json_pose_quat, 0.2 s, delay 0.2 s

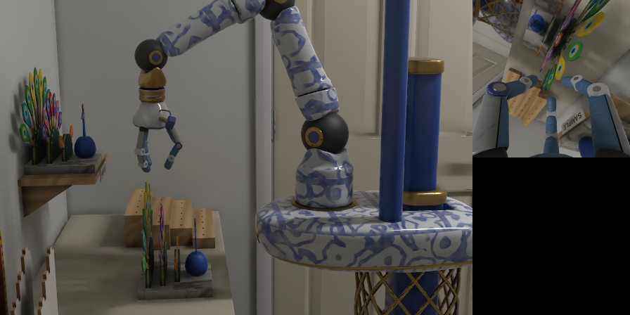R 467 11 1053, 2 -6 -100, 100 -2 2, 42, tips 0 -32 147, 23 14 146, -23 14 147. Base. Camera 385 1615 1394, -7 -98 -20, -100 7 -1
{"arm": {"position": [0.467, 0.011, 1.053], "rotation": [0.029, 0.713, 0.700, -0.017], "gripper": 0.042, "thumb": [0.000, -0.032, 0.147], "index": [0.023, 0.014, 0.146], "middle": [-0.023, 0.014, 0.147]}, "base": [0.000, 0.000, 0.000]}

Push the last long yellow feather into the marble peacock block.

{"arm": {"position": [0.420, 0.016, 1.095], "rotation": [0.012, 0.705, 0.709, -0.009], "gripper": 0.060, "thumb": [0.000, -0.038, 0.147], "index": [0.033, 0.019, 0.146], "middle": [-0.033, 0.019, 0.146]}}
